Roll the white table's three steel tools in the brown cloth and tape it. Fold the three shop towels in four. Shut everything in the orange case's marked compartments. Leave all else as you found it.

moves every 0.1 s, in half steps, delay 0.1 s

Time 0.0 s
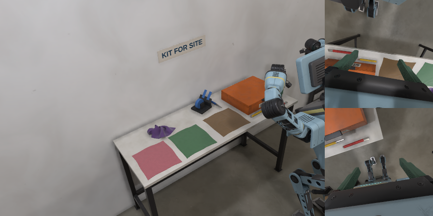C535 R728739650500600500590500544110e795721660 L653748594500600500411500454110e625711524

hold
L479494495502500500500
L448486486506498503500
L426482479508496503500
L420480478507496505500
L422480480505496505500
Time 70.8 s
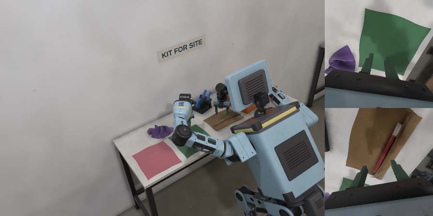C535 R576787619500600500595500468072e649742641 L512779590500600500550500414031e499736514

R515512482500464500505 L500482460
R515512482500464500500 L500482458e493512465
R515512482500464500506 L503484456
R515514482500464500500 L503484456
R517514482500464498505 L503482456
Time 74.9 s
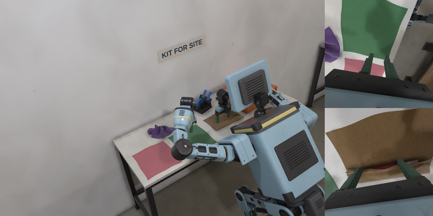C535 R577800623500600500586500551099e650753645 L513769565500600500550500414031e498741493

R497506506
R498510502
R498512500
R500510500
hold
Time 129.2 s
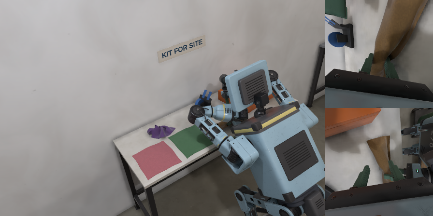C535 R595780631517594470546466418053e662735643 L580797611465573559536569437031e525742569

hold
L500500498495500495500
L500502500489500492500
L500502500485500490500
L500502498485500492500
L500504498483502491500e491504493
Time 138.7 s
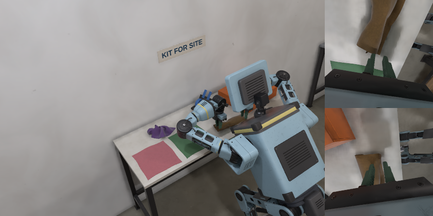C535 R614794617500600500550500413024e685742649 L564794595500600501550500414020e504753550

R519524497 L505526491
R517522496 L505524491
R510520498e506506501 L503522492
R504520499e502502500 L502520498
R500518500 L500520500
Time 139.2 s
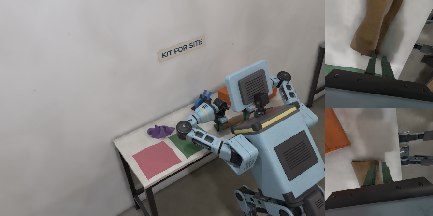C535 R618800617500600500550500413017e688744650 L566800593500600500550500414016e504756550

R500516500 L500518500
R500512502 L497510504
R499506504 L497504506
R497502506 L497502508
R497500506 L497502508
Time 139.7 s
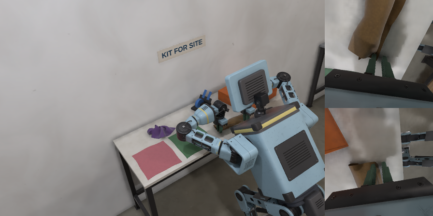C535 R618803617500600500550500413017e687746650 L565803593500600500550500414016e503758550

hold
hold
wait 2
R500502500
R500504500 L500502500
R500504500 L500504500
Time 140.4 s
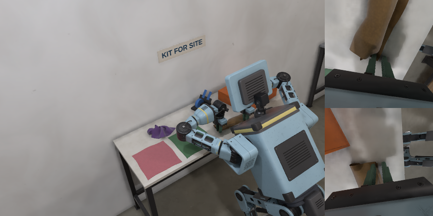C535 R617803618500600500550500413017e687746650 L565804594500600500550500414016e503758550

R500504500 L500506500
L500506500
L500506500
R500506500 L500506500
L500506500500500500500
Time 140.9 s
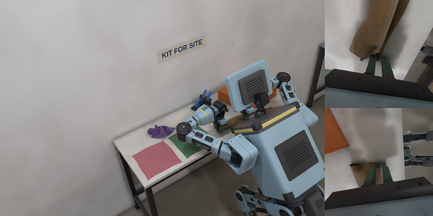C535 R617804618500600500550500413017e687746650 L565804594500600501550501414016e503759550

R500504500500500500496 L500506500500500500497
hold
R500504498 L500506498
hold
L500504498498500500497
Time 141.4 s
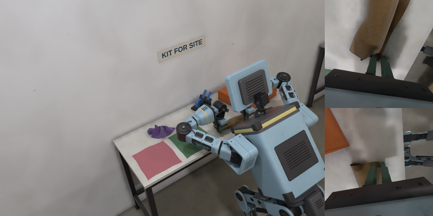C535 R617804618499600500550501413013e687746650 L565805594500600502550501414013e503759550

R500504500498500498500 L500504500498500500496
hold
L500506500498500500504
hold
hold
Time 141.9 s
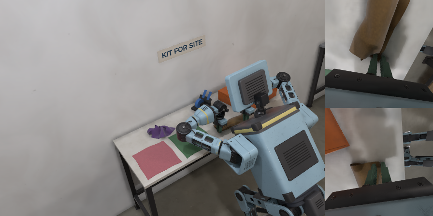C535 R617804618500600500550500413013e687746650 L565804594500600501550501414013e503759550

L500504500
hold
hold
L500506500
hold
hold
hold
L500504500
hold
hold
L500506500
hold
hold
hold
hold
hold
L500504500
hold
hold
L500506500
hold
hold
hold
hold
hold
L500504500
hold
hold
L500506500
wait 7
L500504500
hold
hold
L500506500
R502506498500500500493 L500506500500500500493
R503504496500500500493 L500506498500500500493
R503504496498500500494 L501506496
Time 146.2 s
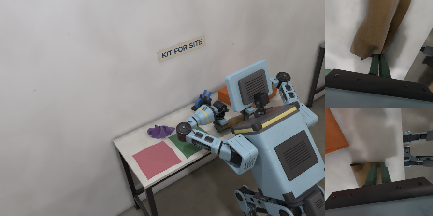C535 R618804617499600500550501413004e687746650 L565804594500600502551501414003e503759550

R503506496 L503506496498500500495
L503504496
R502504498
R502504498
hold
L500506500
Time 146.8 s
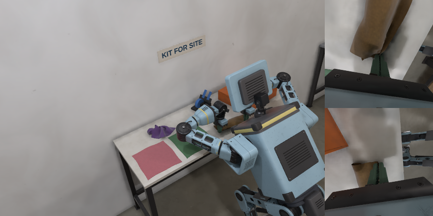C535 R618804617499600500550500413004e688746650 L566804593500600501551501414001e503759550

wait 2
R500486500500500498500 L498488498498502500500
R499468504 L498470500
R497458508500498498495 L497460504498502500500
R494456511 L497460508
R489460517500500500500 L494462511
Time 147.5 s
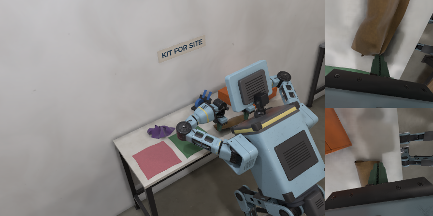C535 R618798618501600500550500414002e687744649 L565799593500600500550500413001e504756550

R487464520 L492464513
R486468522 L489466519
R486470524e495482493 L486468522498500502500
R486474526e495486495 L486468526
R486478528 L486470528
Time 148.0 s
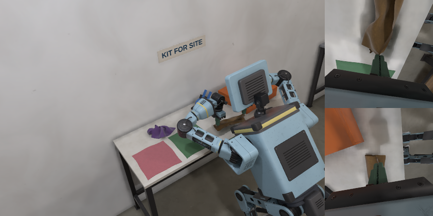C535 R614788623501600500550500414001e687740648 L563790598500600499550499413001e505752551

R483480530 L483474530e510474502
R481480530 L483478532e509464495
R481480533 L483480532
R480482537 L483482530
R480488535 L484488528
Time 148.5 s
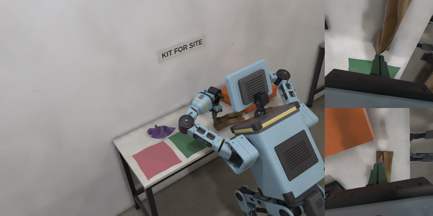C535 R610782631501600500550500413001e684739648 L558783606500600499550500413001e508746552

R481490531 L486490522
R486492522 L491494517
R492494513 L494496511
R497498508
hold
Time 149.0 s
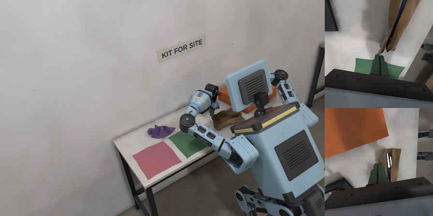C535 R606780638501600500550499413001e680739648 L555780612500600499549500413001e510745554

R500500500
hold
hold
hold
hold
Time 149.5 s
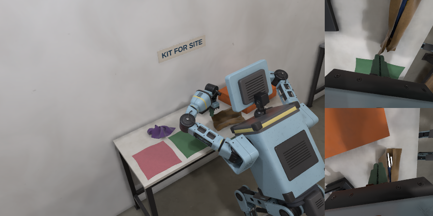C535 R606780639501600500550500413001e680739648 L555780611500600500549500413001e510745554

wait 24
R500494498 L500492498
R503488496 L503486496
R503484494 L503484494
R503484494 L503484494
R503484494 L503484494
R503486494 L505486495
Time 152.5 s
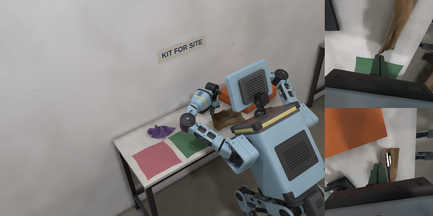C535 R606777638501600500550500413001e680738647 L555777610500600500549500413001e510744554

R503486494 L503486492
R505486493 L503486492
R505486493 L503486492
R505488491e505486493 L505486491
R505488491 L505488491
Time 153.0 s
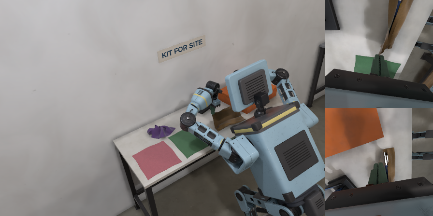C535 R607773636501600500550500413001e681736646 L556773609500600500550500413001e510742553

R505486491 L503488490
R505486491 L503486490
R506486489 L506486489
R506488489 L506486489e501486492
R505490491 L505488491
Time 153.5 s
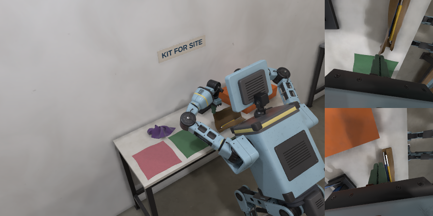C535 R609770633501600500550500413001e682733645 L558770606500600500550500413001e511740552

R503492494 L503492494
R503494496 L503496496
hold
L500498498
hold
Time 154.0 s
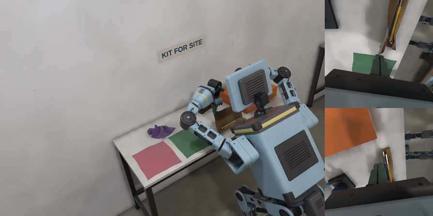C535 R610768632501600500550500413001e683732645 L559768605500600500549500413001e511738551

hold
hold
hold
hold
R506504489 L506502489
R511510479500498500500 L514504476
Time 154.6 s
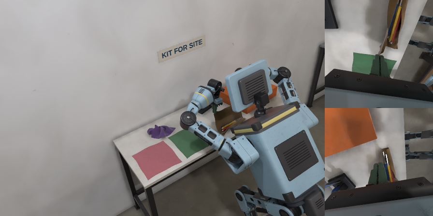C535 R610768632501600500550500413001e683732645 L559768604500600500549500413001e511738551

R516514474 L517506468500498500500
R516516476500498500500 L517506470
R514518476 L516510472
R514518476 L516514472
R516518476 L514518472
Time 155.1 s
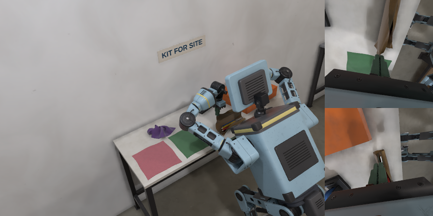C535 R613771626501600500551500414001e685733645 L563770597500600500550500414001e509738549

R516520476 L516520474
R514522478 L516522476
R513524480 L514524476
R511526479 L514526476e493504493
R511528481e500524510 L514528478e495502495
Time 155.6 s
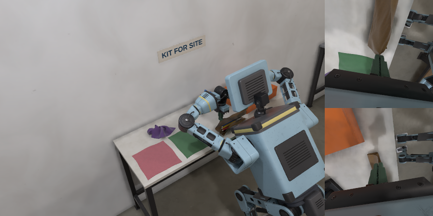C535 R617777619501600500551500414001e688735646 L567776590500600499550500414001e508740548

R511528483e502526512 L513528480500500500500
R513530484e503520509 L513530482
R511530483 L511532481
R508532485 L509534483
R506534489 L508536487
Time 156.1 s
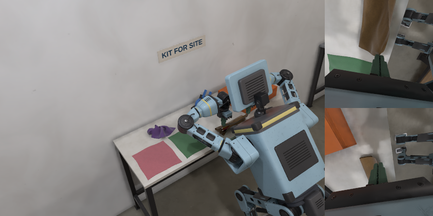C535 R620786614500600500551500414001e689741648 L571785584500600499550499414001e506743547

R505534493 L508536489
R503532496 L505536493
R500530500 L503534496
R497524504 L498530502
R495520507 L495526505
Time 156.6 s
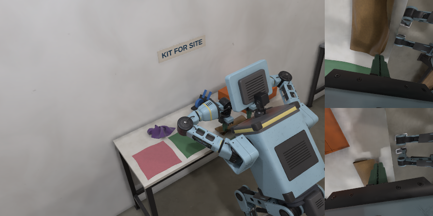C535 R621794613501600500551500414001e688744650 L573793582500600499550499414001e505746548

R492518513 L494520511
R491514517 L491516517
R489510519 L487512520
R489506519e498500500 L487508520e495502495
R490504515 L489504517502500500500
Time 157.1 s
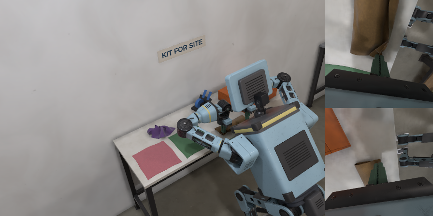C535 R619798617501600500551499414001e688747651 L570799586500600499550499414001e504750549

R493502509 L494500511
R497500506 L497500506
R500500502
hold
L500500500
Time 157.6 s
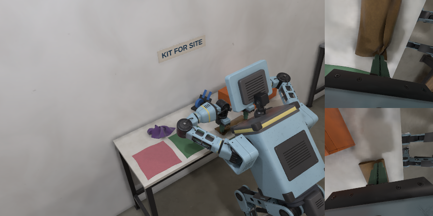C535 R618799619501600500551500414001e687747651 L569799588500600500550500414001e504750548

R500500498 L500500498
R505496491 L505496491
R511492481 L511492481
R515492478 L514492478
R515494478 L514494478
R513496480 L513496480
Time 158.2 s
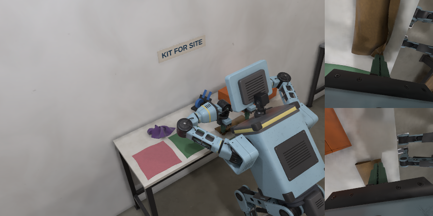C535 R620798616501600500551500414001e688746650 L571798585500600500550500414001e504749548

R511498479 L513498480
R513500480 L513502480
R513502480 L513504480
R513504480 L511504479
R511506479 L511504479
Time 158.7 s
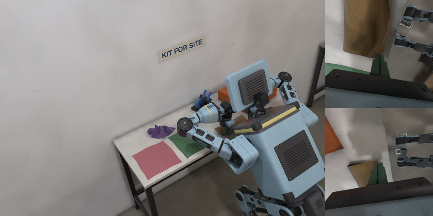C535 R623797610500600500552500414001e689745650 L574798579499600500550500414001e505748549

R513506480 L513506480
R513506482e501492496 L513506482
R511508483 L511506483
R508508485 L508506485
R508506489 L506506489
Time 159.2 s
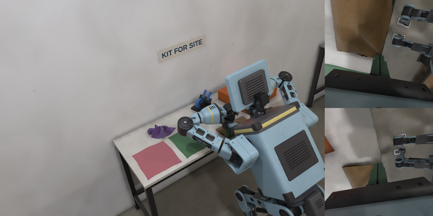C535 R627799605500600500551500414001e689744650 L578799574499600500551500414001e506747550

R505502493 L505504493
hold
hold
hold
hold
R500506500500500500514 L500506500500500500514
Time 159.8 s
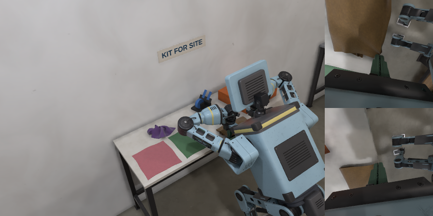C535 R627800603500600500551500414001e689744650 L579800573500600499550500414001e506747550

R500512498 L500510498500500500515e498498498
L502508498
R502502498 L500502498
hold
hold
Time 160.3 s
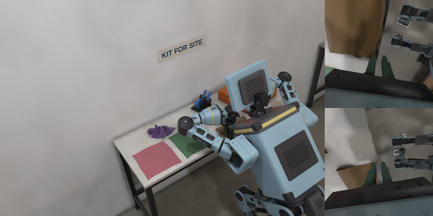C535 R628801603501600500552500414015e689745650 L579802572500600499550500414016e506747550

hold
R500482500500500500505 L500480500
R498462500500500500510 L500458500500500500503
R494454501 L492448501
R488460502500500500509 L481452503
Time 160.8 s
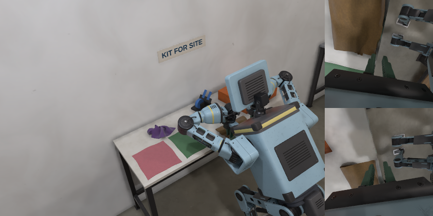C535 R627796603500600500551500414025e689743649 L579796572500600500550500414019e506745549

R475466506500498500500 L461456506
R464470509500498500509e473478492 L444460510
R454478511500498500500 L430464509
R448484512500498500507 L421464512
R442492511500498500500 L419468512e476510444
